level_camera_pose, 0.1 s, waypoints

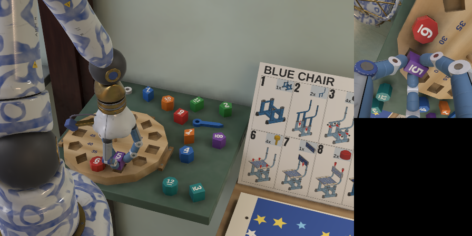R -136 878 976, 1 100 4, 33 -4 94, 21, tips 0 -17 146, 17 10 146, -16 9 146. Base. Camera 935, 0 62 79, 100 0 0
R466719494501600504533496594021t500500500i500500500m500500500 B500500500

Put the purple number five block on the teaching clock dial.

R466721494501600503531497595006t500503499i495498497m505498498
